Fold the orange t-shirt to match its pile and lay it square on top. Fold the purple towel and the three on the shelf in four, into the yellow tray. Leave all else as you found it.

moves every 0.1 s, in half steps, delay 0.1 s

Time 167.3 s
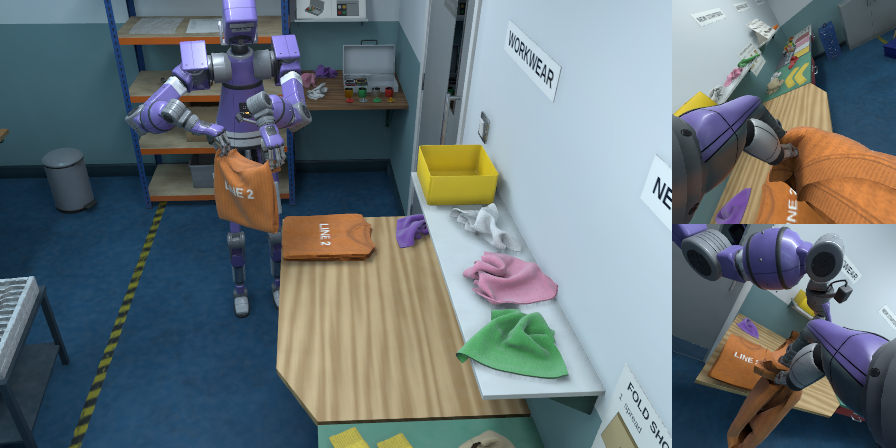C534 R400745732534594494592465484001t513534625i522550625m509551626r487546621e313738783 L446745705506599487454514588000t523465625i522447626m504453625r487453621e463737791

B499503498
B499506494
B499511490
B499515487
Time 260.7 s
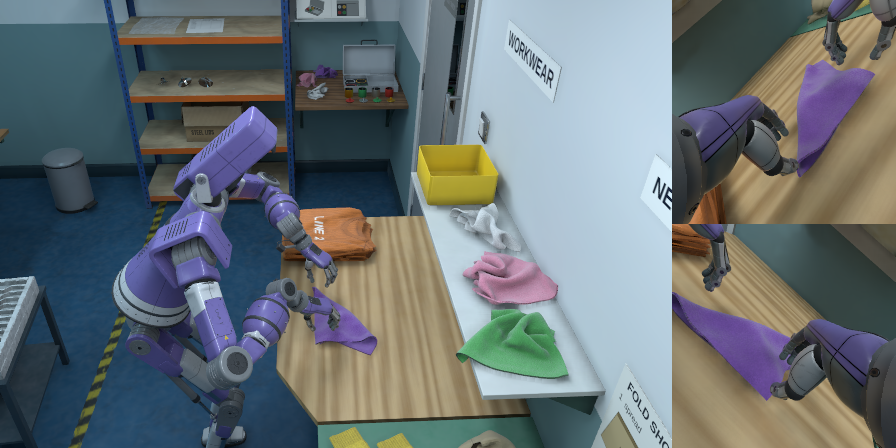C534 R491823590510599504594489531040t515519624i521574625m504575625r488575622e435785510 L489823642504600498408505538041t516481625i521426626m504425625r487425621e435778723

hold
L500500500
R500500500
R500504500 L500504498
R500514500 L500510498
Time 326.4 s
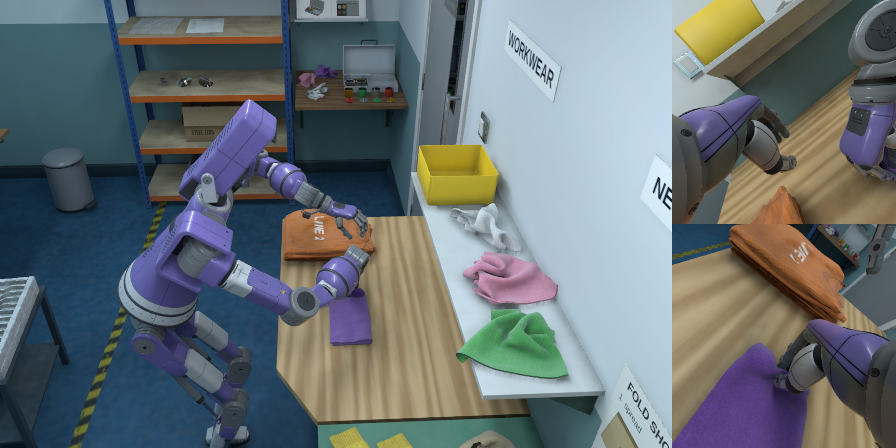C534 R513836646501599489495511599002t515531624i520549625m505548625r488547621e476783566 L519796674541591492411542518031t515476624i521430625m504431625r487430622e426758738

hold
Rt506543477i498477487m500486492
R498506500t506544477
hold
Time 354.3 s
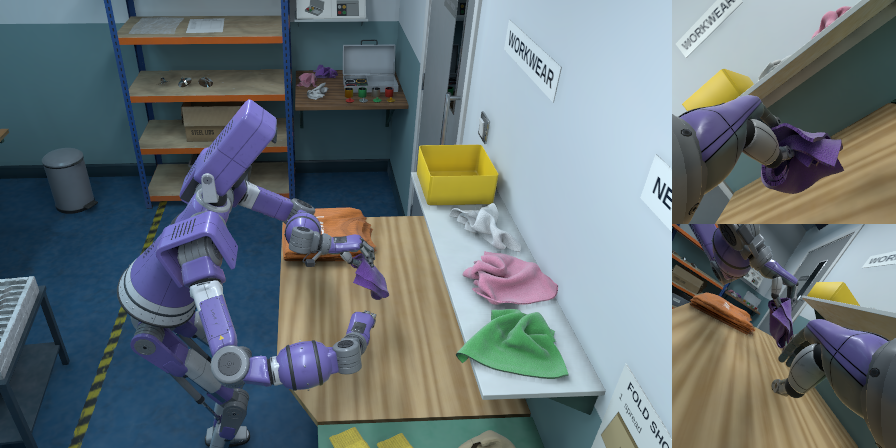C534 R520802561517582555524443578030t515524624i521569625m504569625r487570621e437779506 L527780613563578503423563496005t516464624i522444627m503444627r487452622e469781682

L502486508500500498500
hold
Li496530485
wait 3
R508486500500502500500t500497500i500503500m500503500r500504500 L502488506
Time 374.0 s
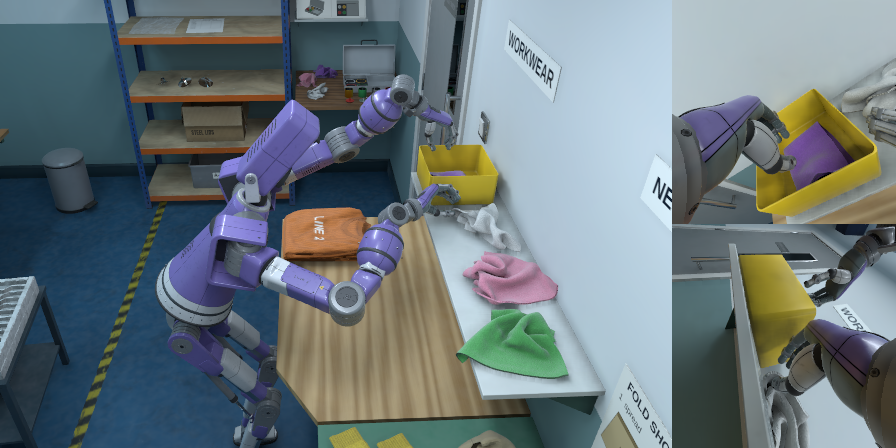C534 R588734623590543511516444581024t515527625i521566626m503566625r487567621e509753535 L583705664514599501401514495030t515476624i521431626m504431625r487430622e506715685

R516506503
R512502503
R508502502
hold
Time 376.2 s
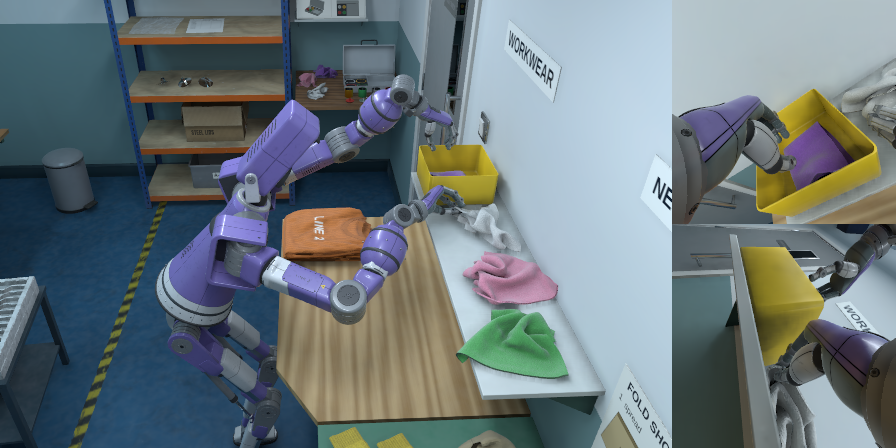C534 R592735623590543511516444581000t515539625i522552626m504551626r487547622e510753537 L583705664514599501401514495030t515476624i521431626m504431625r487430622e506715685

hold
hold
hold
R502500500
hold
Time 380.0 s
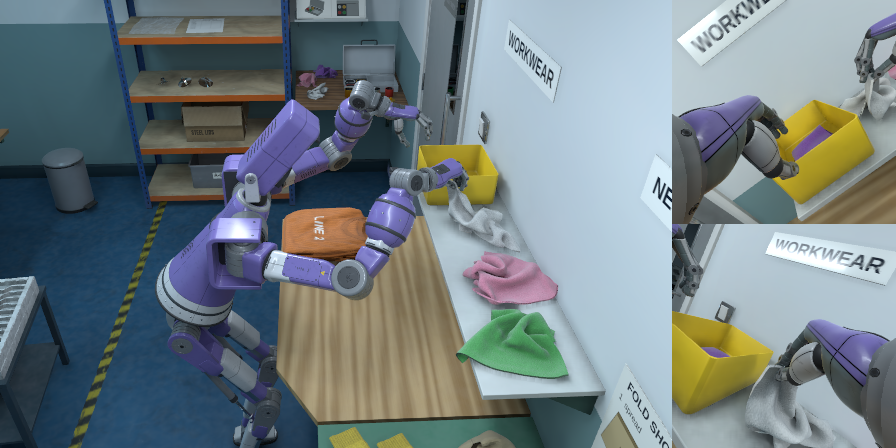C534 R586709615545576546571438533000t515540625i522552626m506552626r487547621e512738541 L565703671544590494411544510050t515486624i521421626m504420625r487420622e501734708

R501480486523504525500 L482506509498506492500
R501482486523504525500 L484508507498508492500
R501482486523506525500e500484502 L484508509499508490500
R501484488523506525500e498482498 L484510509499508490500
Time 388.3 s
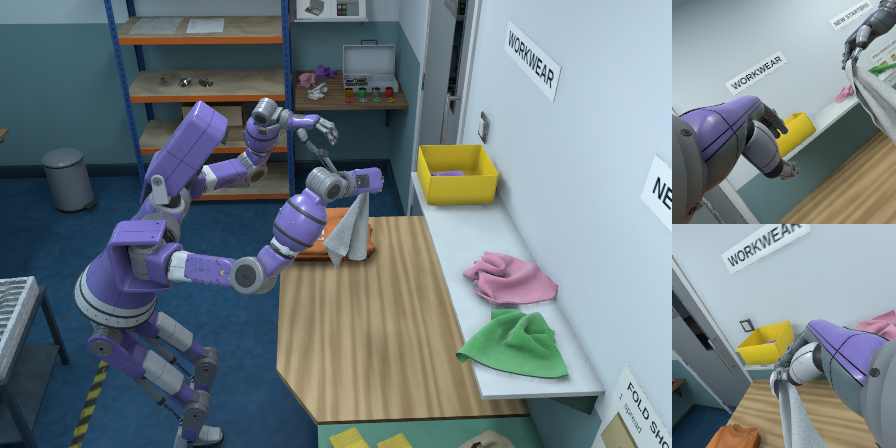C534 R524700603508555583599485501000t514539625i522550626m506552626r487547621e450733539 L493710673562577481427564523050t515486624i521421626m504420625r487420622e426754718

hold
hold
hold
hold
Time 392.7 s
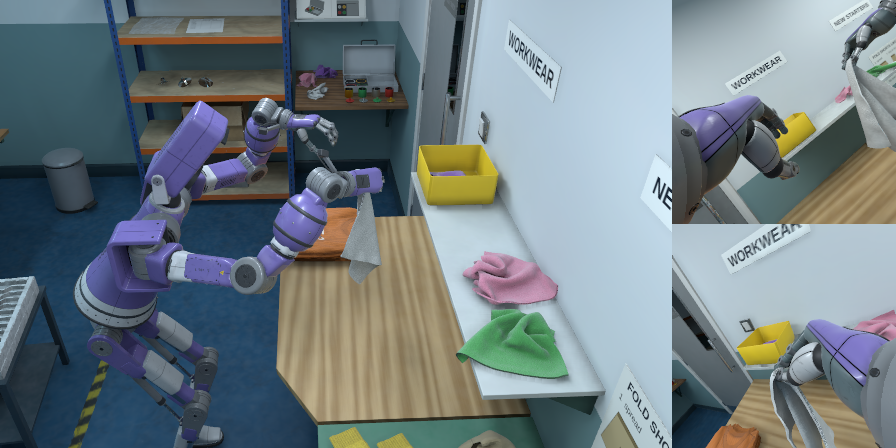C534 R524700603508555583599485500000t514539625i522550626m506552626r487547622e450733539 L493710673562577481427564523050t515486624i521421626m504420625r487420622e426754718

hold
hold
hold
hold
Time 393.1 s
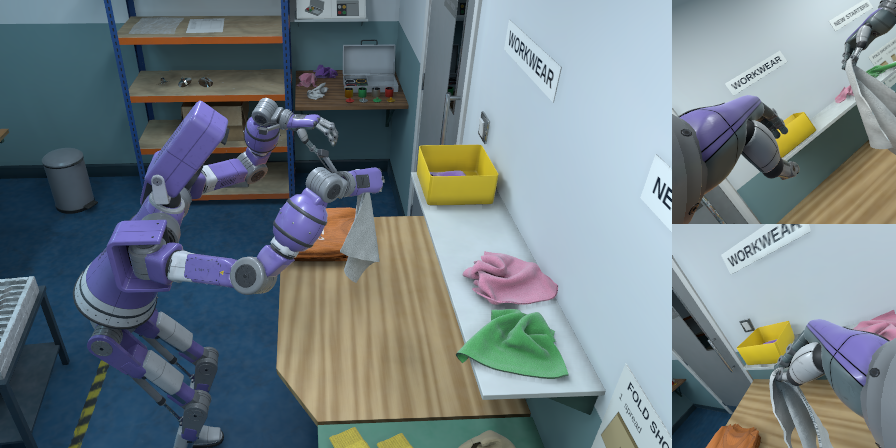C534 R524700603508555583599485500000t514539625i522550626m506552626r487547622e450733539 L493710673562577481427564523050t515486624i521421626m504420625r487420622e426754718

hold
hold
hold
hold
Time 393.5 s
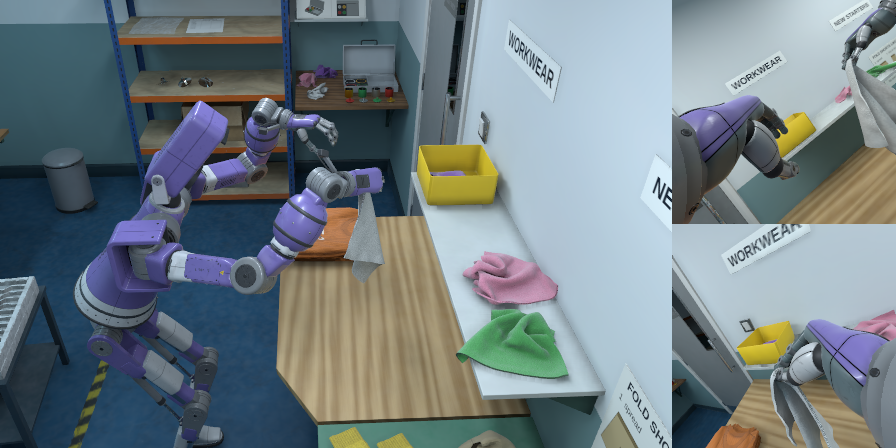C534 R524700603508555583599485500000t514539625i522550626m506552626r487547622e450733539 L493710673562577481427564523050t515486624i521421626m504420625r487420622e426754718

hold
hold
hold
hold
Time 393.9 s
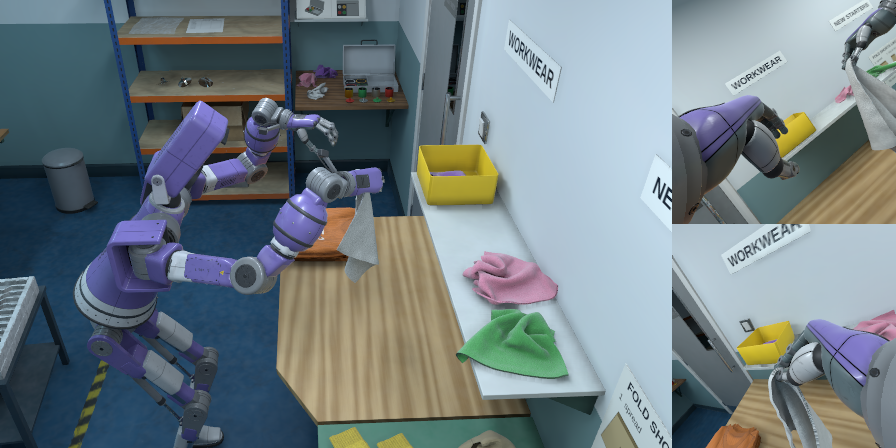C534 R524700603508555583599485500000t514539625i522550626m506552626r487547622e450733539 L493710673562577481427564523050t515486624i521421626m504420625r487420622e426754718

hold
hold
hold
hold
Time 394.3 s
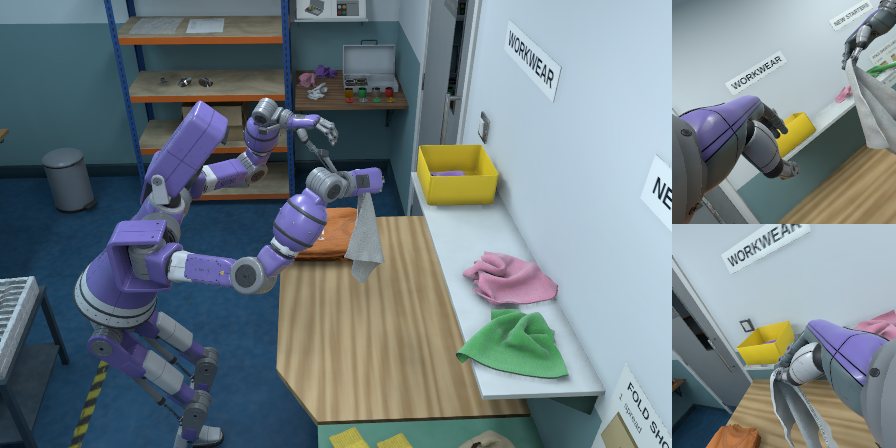C534 R524700603508555583599485500000t514539625i522550626m506552626r487547622e450733539 L493710673562577481427564523050t515486624i521421626m504420625r487420622e426754718

hold
hold
hold
hold
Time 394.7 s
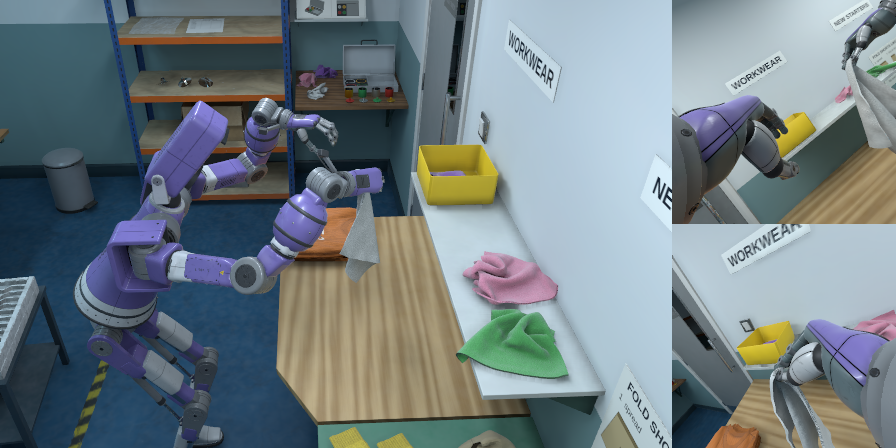C534 R524700603508555583599485500000t514539625i522550626m506552626r487547622e450733539 L493710673562577481427564523050t515486624i521421626m504420625r487420622e426754718

hold
hold
hold
hold
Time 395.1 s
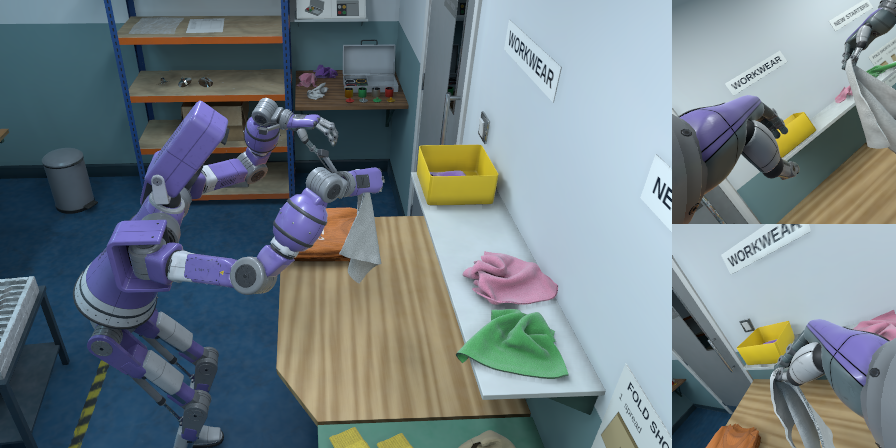C534 R524700603508555583599485500000t514539625i522550626m506552626r487547622e450733539 L493710673562577481427564523050t515486624i521421626m504420625r487420622e426754718

hold
hold
hold
hold
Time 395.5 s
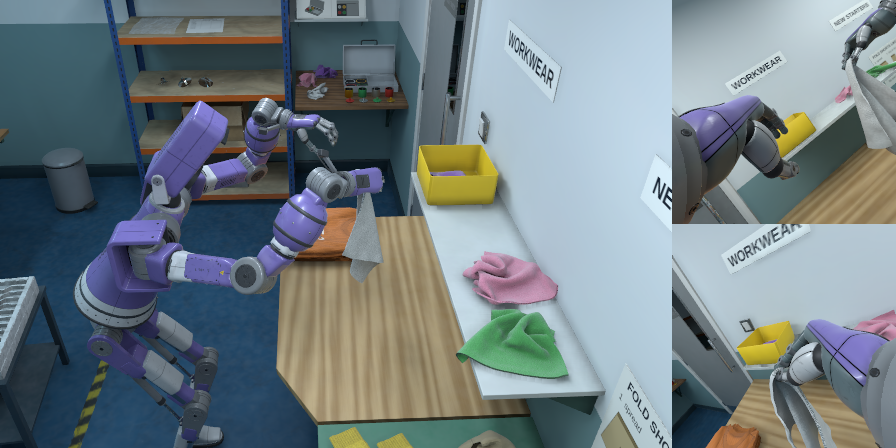C534 R524700603508555583599485500000t514539625i522550626m506552626r487547622e450733539 L493710673562577481427564523050t515486624i521421626m504420625r487420622e426754718

hold
hold
hold
hold
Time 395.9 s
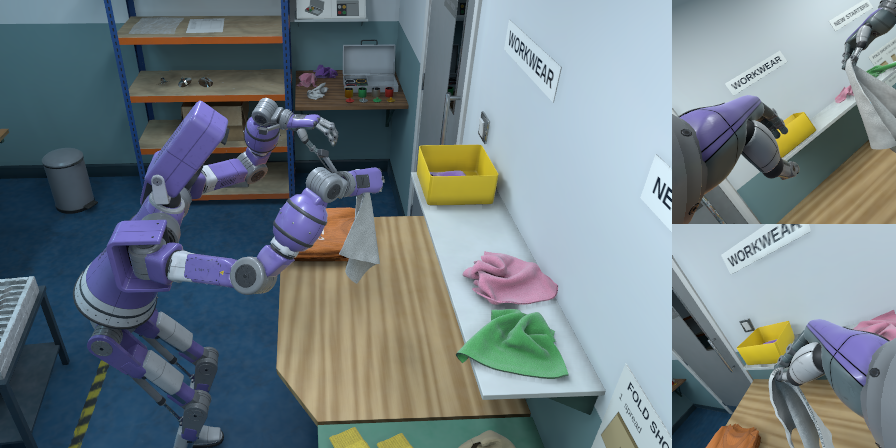C534 R524700603508555583599485500000t514539625i522550626m506552626r487547622e450733539 L493710673562577481427564523050t515486624i521421626m504420625r487420622e426754718

hold
hold
hold
hold
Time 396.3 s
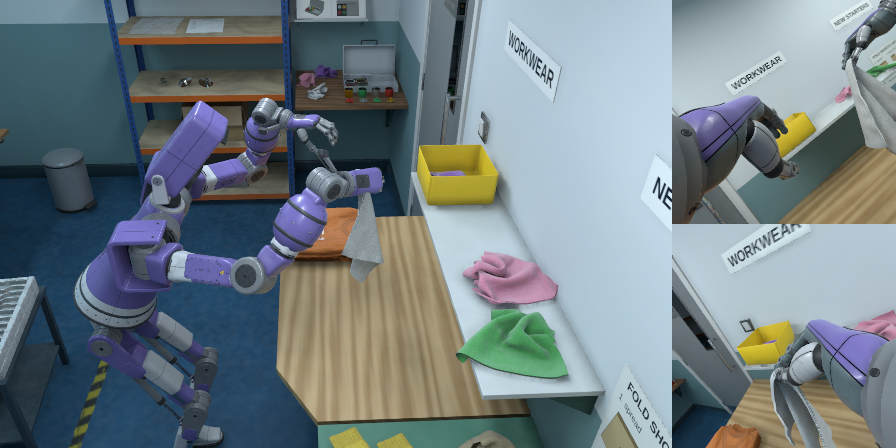C534 R524700603508555583599485500000t514539625i522550626m506552626r487547622e450733539 L493710673562577481427564523050t515486624i521421626m504420625r487420622e426754718

hold
hold
hold
hold
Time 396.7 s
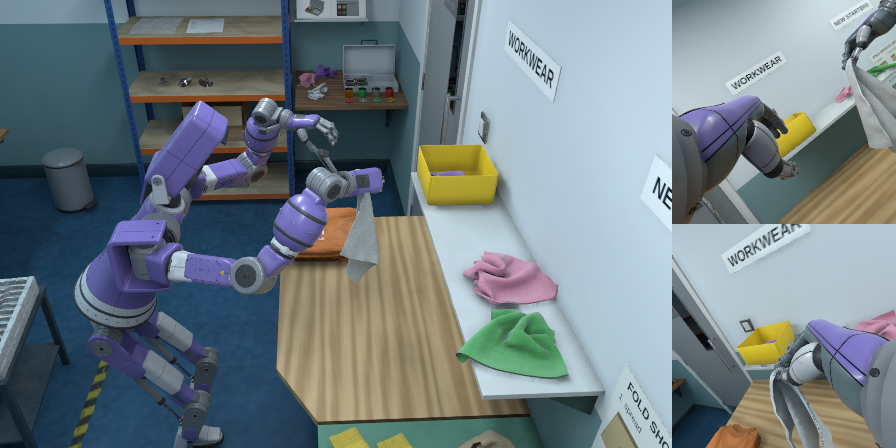C534 R524700603508555583599485500000t514539625i522550626m506552626r487547622e450733539 L493710673562577481427564523050t515486624i521421626m504420625r487420622e426754718

hold
hold
hold
hold
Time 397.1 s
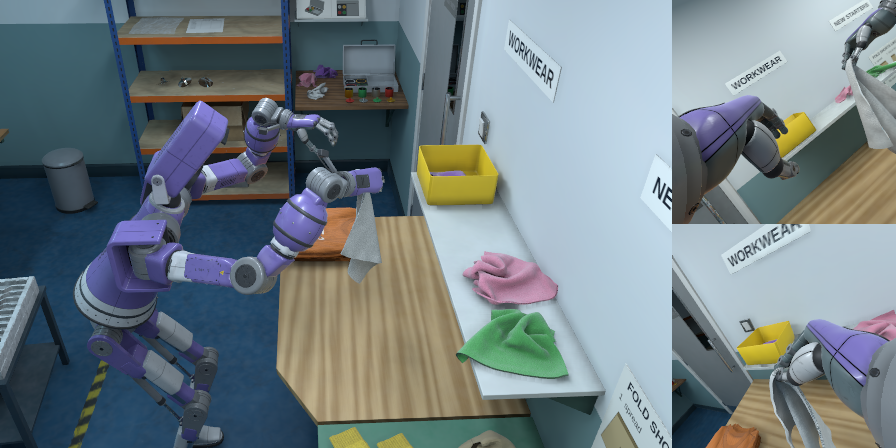C534 R524700603508555583599485500000t514539625i522550626m506552626r487547622e450733539 L493710673562577481427564523050t515486624i521421626m504420625r487420622e426754718

hold
hold
hold
hold
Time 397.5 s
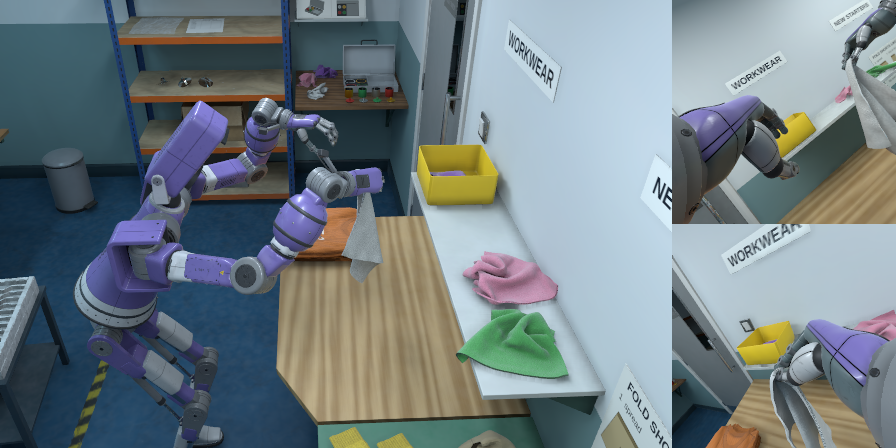C534 R524700603508555583599485500000t514540625i522550626m506552626r487547622e450733539 L493710673562577481427564523050t515486624i521421626m504420625r487420622e426754718

hold
hold
hold
R500500502500502500500 L500506500496500498500
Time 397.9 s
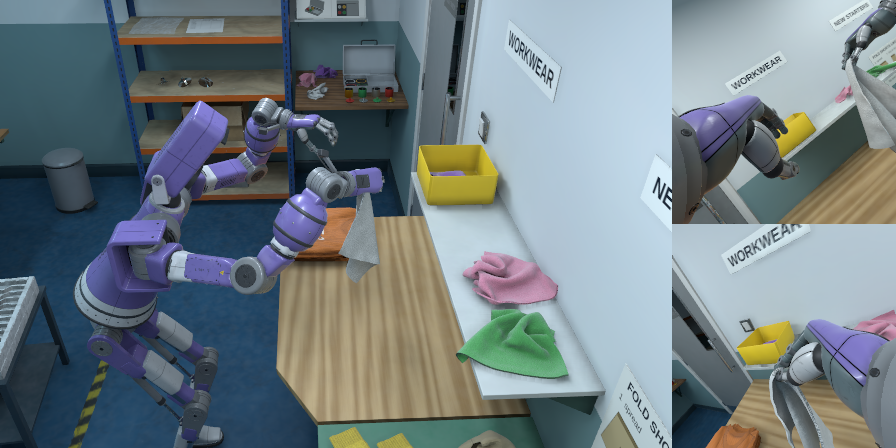C534 R524700603508555583599485500000t514540625i522551626m506552626r487547622e450733539 L493710673562577481427564523050t515486624i521421626m504420625r487420622e426754718

R500502504500504500500 L500510500492500498500
R500504504500504500500 L500514502490500498500
R500504504500506500500 L498514502488498495500
R498504506500506500500 L500518500488498495500
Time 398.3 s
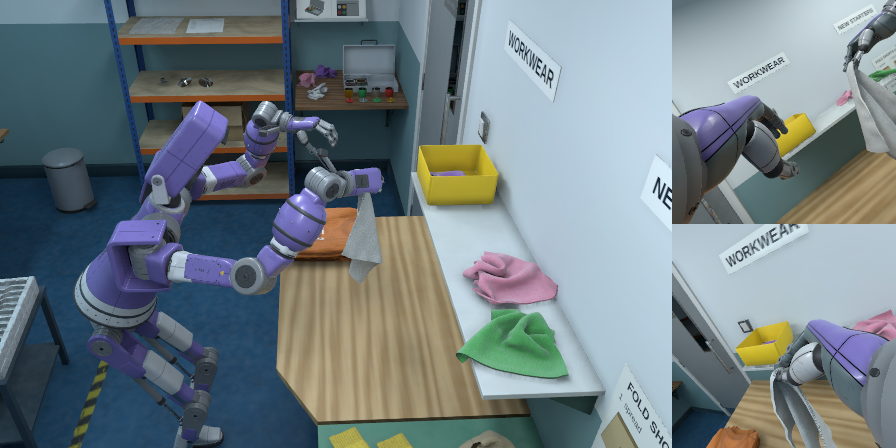C534 R524700604510555583599485498000t514540625i522550626m506552626r487547622e450734539 L493712673563574477428567519050t515486624i521421626m504420625r487420622e424757719

R498504506500506500500 L500520500486500495500
R500504508500506500500 L500522500484500495500
R500506508500508500500 L500522500484498495500
R500506508500508500500 L502522500484498495500
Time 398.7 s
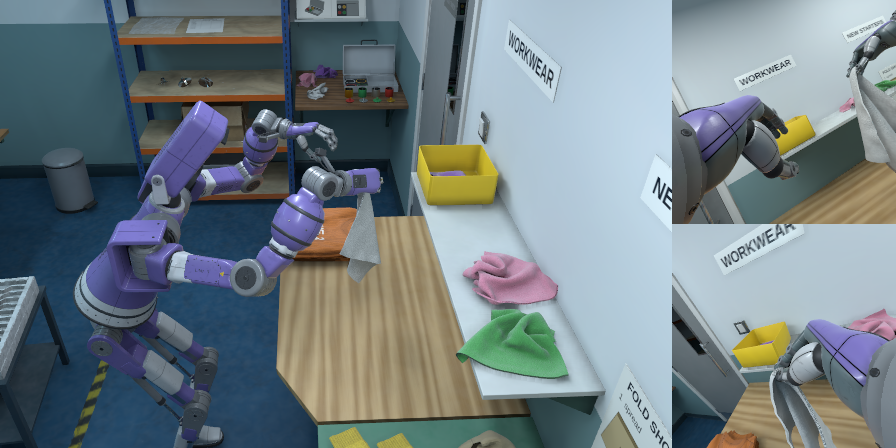C534 R524701605514555582599485493000t513540625i522550626m506553626r487547622e450734538 L493716672566569470430571511050t515486624i521421626m504420625r487420622e421764719

R500504506500508500500 L502524500482498493500
R498504508500508500500 L500526500482498493500
R498506510500510500500 L500528500480498493500
R498506510500510500500 L502528498478500493500
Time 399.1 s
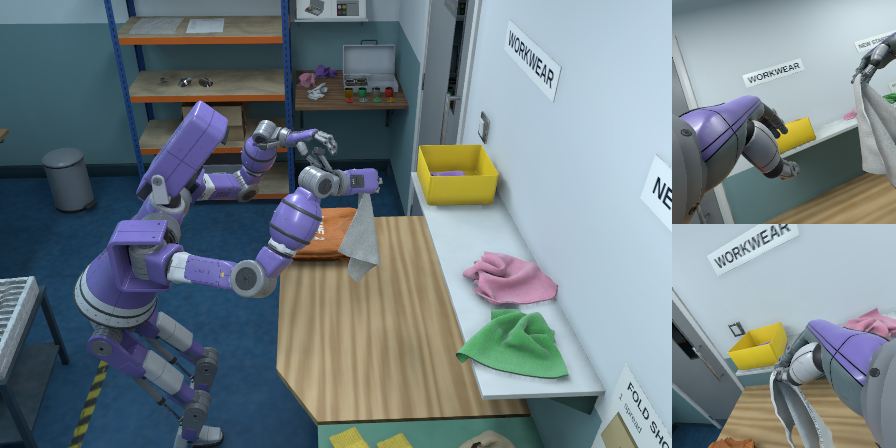C534 R524702607518555581598485488000t513540625i522550626m506553626r487547622e450735538 L493720672569563464433574503050t515486624i521421626m504420625r487420622e417773718

R500506510500510500500 L502530496478500493500
R500506510500510500500 L502532496478498493500
R500506510500510500500 L502532496478498493500
R498506510500510500500 L504534496476498491500
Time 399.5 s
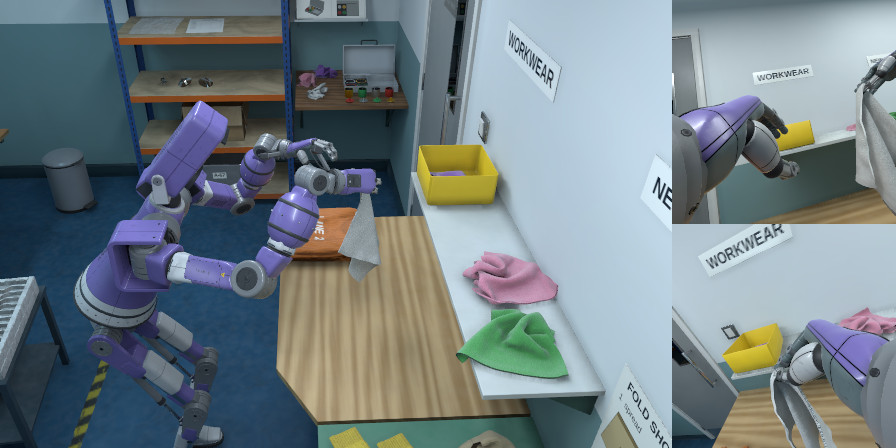C534 R524703609524555580597485481000t513540625i522550626m506553626r487547622e450736539 L493726671572553455437577490050t515486624i521421626m504420625r487420622e413784713

R498506510500512500500 L504536494476498491500
R497506512500512500500 L504536494476498491500
R499508512500512500500 L504536494474498491500
R499508512500512502500 L504536494474498491500
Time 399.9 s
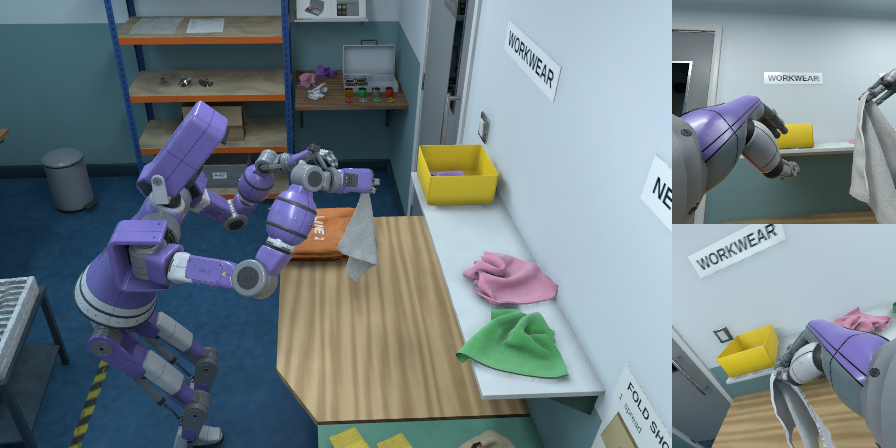C534 R523705611532555577595484472000t513540625i522550626m506553626r487547622e451737539 L494733670576538447443578474050t515486624i521421626m504420625r487420622e407796704

R500508510500512502500 L506536492474498491500
R497506512500512500500 L506538490472498491500
R497508512500512500500 L506540490472498493500
R497508512500512500500 L506540490472498491500
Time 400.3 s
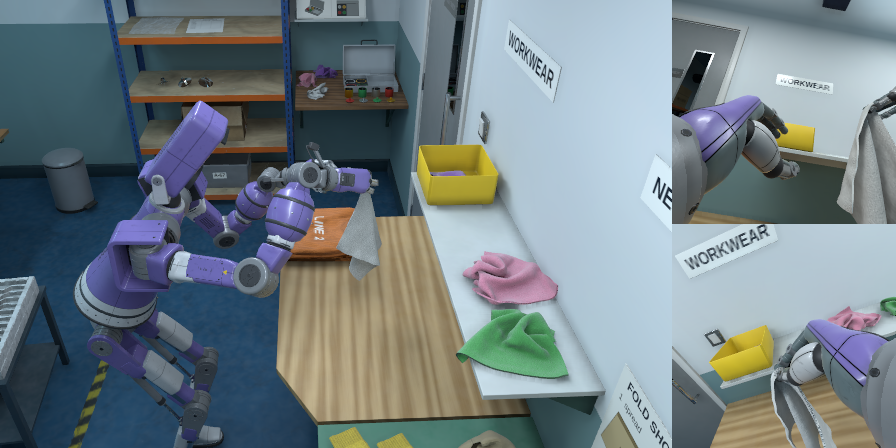C534 R523706613538555574592485464000t513540625i522550626m506553626r487547622e451737541 L496740668579522442449575458050t515486624i521421626m504420625r487420622e401807692

R499506512500514500500 L506540490472498491500
R499508512500514500500 L506540490472498491500e466526448
R497506512500512500500 L506538490472498491500e468518460
R497506512500512500500 L509540488472498491500e470516459
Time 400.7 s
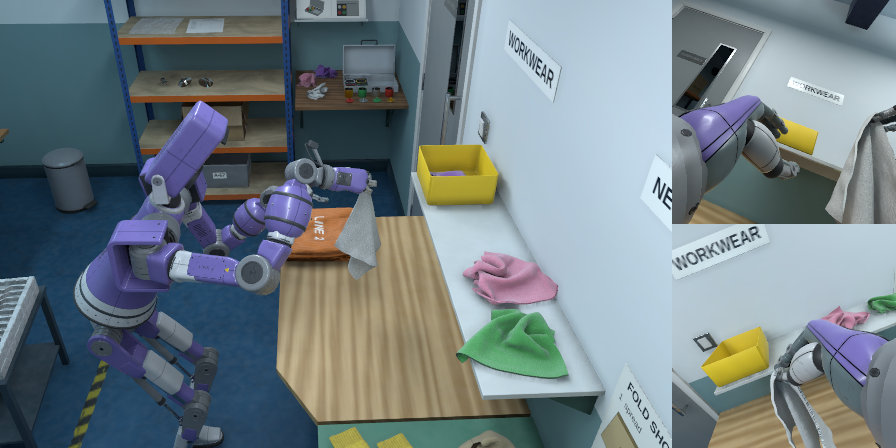C534 R523708616545555570588485455000t513540625i522550626m506553626r487547622e452737544 L497748666581505441454568443050t515486624i521421626m504420625r487420622e394813680

R497506512500514500500 L509540486472498491500e474514455
R500508510500514500500 L509540486474498491500
R500506510500512500500 L509538486474498491500
R500506510500510500500 L509536486476498491500
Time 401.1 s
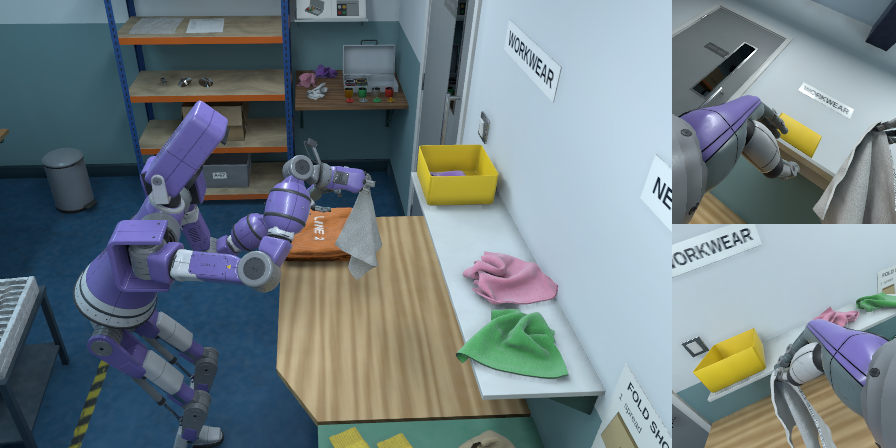C534 R523710618551555566584485447000t513540625i522550626m506553626r487547622e453736547 L499755664581488443459559430050t515486624i521421626m504420625r487420622e388816672

R497506512500510500500 L511536482478498493500
R498506510500510500500 L513538483478500493500
R500504510500510500500e502492510 L515536481478500493500
R500506510500510500500 L515534479478498493500
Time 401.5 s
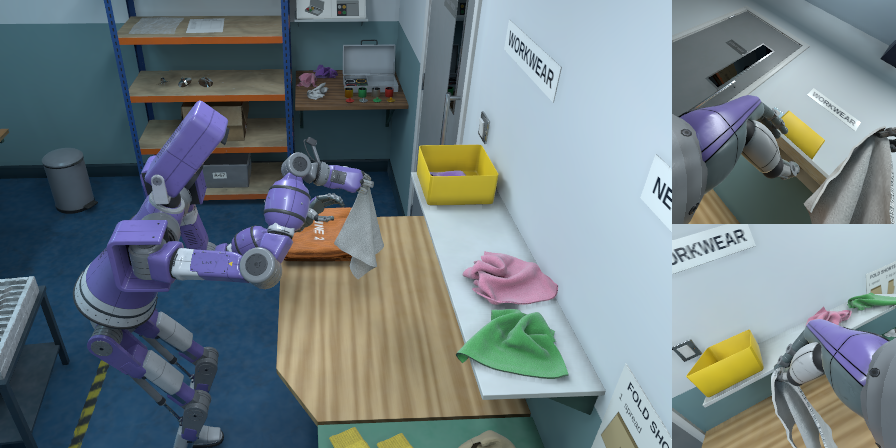C534 R523711620556555562580485441000t513540625i522550626m506553626r487547622e454736550 L501762661581475446463549421050t515486624i521421626m504420625r487420622e386817666

R500506510500510500500 L515532477480498493500
R500506508500510500500 L517532477482498493500
R500504508500508500500 L517532479482500495500
R500504508500508500500 L517530477482500495500
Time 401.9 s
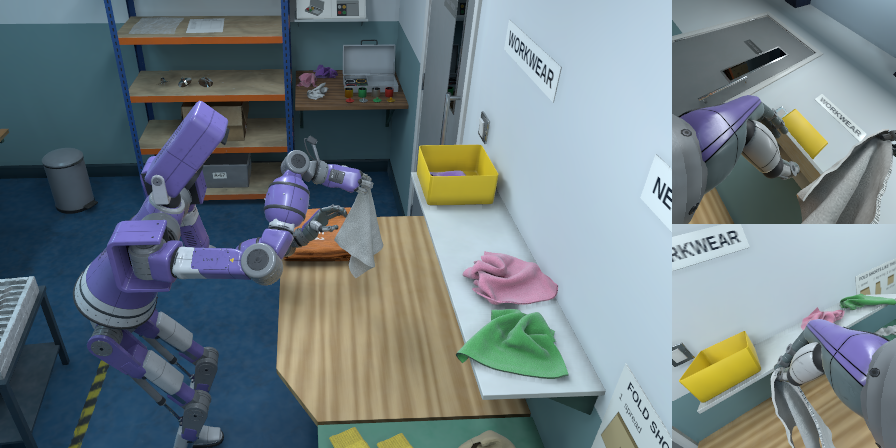C534 R523712621560555558575485436000t513540625i522550626m506553626r487547622e454735553 L504769656580463452466539414050t515486624i521421626m504420625r487420622e388817661

R500504508500508500500 L517530475482500495500e518496493
R500504508500508500500 L517526477482498493500e522494501
R500504508500508500500 L517528477484498495500e524494503
R498504508500508500500 L517526477484498495500e526492503
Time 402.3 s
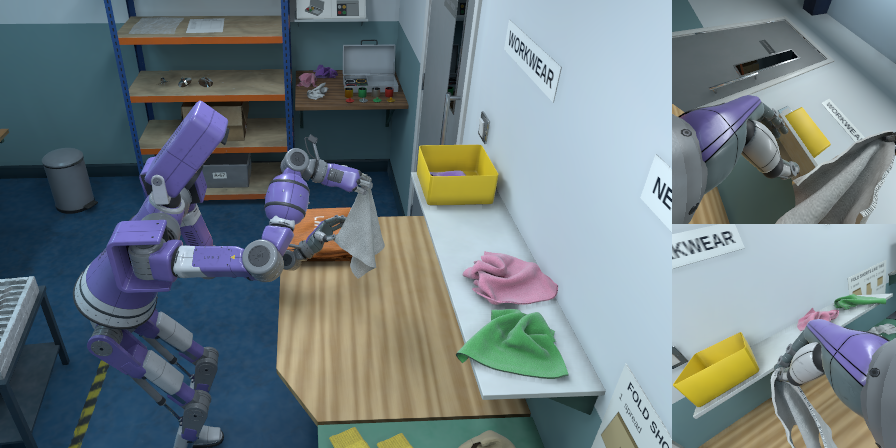C534 R523713623563555555572485432000t513540625i522550626m506553626r487547622e455734556 L507774652578455457468530410050t515486624i521421626m504420625r487420622e392816660

R498504508500508500500 L517526479484500495500e528492501
R500504506500506500500 L515522481486500495500e526492495
R500504506500506500500 L515522481488500495500e526492493
R500504504500506500500 L515518481488500495500e526490493
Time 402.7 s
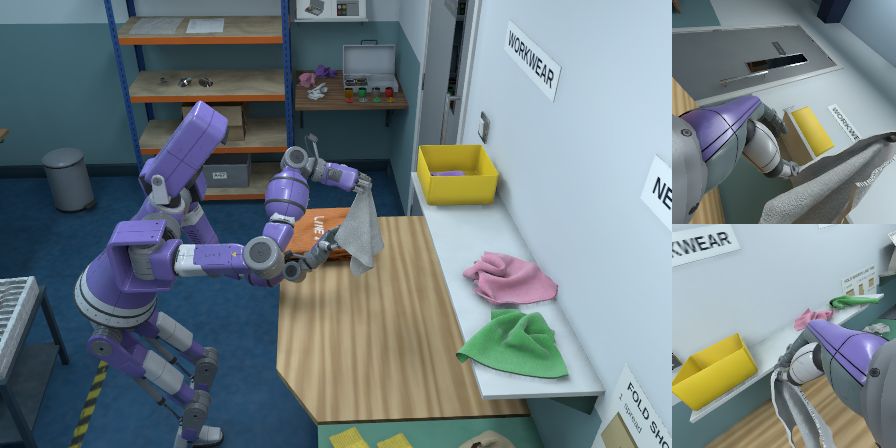C534 R523714624566555551568485428000t513540625i522550626m506553627r487547622e455734558 L511779647577447463470521407050t515486624i521421626m504420625r487420622e397814660

R500502504500506500500 L513518483488498497500e526490493
R500502504 L513518483488498497500e524490493
R500502506500504500500 L511516484490500498500e522490493
R500504504500504500500 L511514486492500498500e520490493
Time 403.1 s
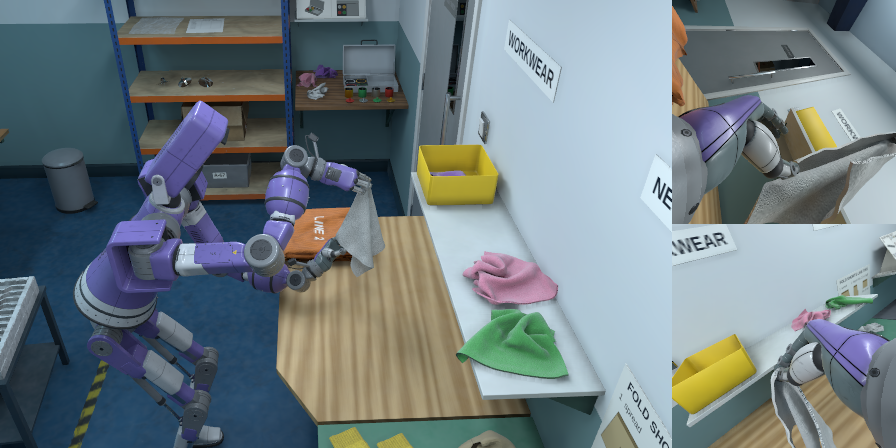C534 R523714625568555549566485426000t513540625i522550626m506553627r487547622e455734560 L513783644576442469471513405050t515486624i521421626m504420625r487420622e403812658

R500502504500504500500 L509512488492500498500e518492495
hold
hold
L500500500
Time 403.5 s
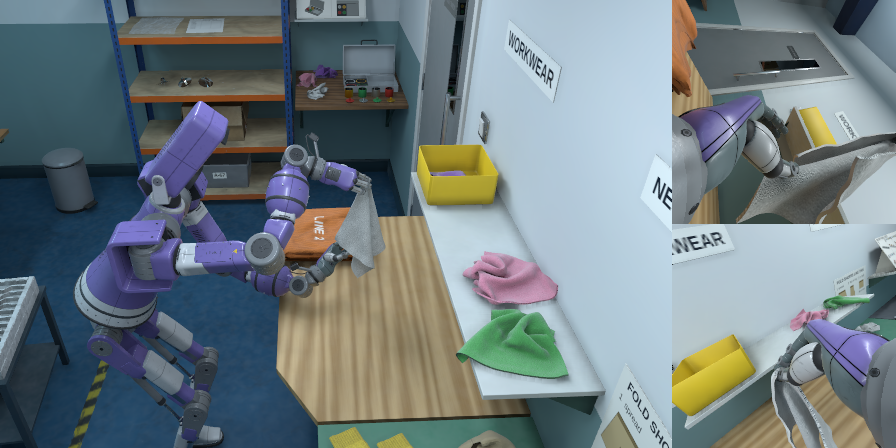C534 R523715626569555547564485425000t513540625i522550626m506553627r487547622e455733562 L515785642575440471471510405050t515486624i521421626m504420625r487420622e406811657

hold
hold
hold
hold
